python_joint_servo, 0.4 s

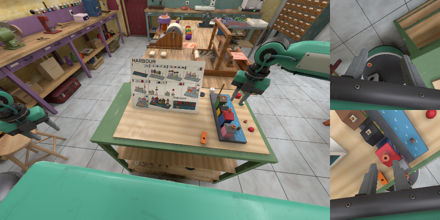R joints 119 53 -113 111 -73 84 83, 532 -266 202, -1 2 -100, -48 -88 -1, 27. L joints 75 115 -79 128 -87 84 64, 294 555 123, 1 0 -100, 77 -63 0, 59. Torso joints 618. Base. Camera 130 11 555, 64 9 -76, 14 -99 0
right.servo_j([2.071, 0.919, -1.979, 1.940, -1.278, 1.459, 1.447])
right.gripper.move(0.027)
left.servo_j([1.316, 1.999, -1.387, 2.232, -1.522, 1.459, 1.124])
left.gripper.move(0.059)
torso.move(0.618)
base.move(0.000, 0.000, 0.000)

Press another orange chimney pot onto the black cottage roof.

right.servo_j([2.070, 0.927, -1.980, 1.943, -1.286, 1.455, 1.445])
left.servo_j([1.317, 1.997, -1.384, 2.236, -1.519, 1.463, 1.131])
base.move(0.004, -0.011, -0.078)
